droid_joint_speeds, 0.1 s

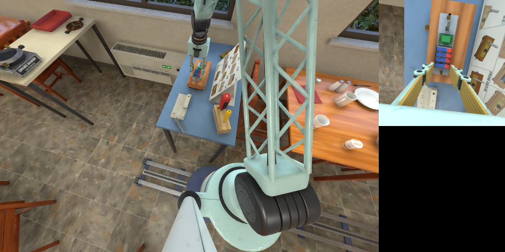R joints -15 48 99 0 33 27, 808 203 106, 0 0 -100, -21 -98 0, 55. Torso joints 235. Base. Camera 41 214 792, 43 3 -90, 6 -100 0

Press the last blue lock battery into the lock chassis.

[0.00, -0.06, 0.00, 0.00, 0.05, 0.00, 0.64, 0.000, 0.000, 0.000, 0.00]
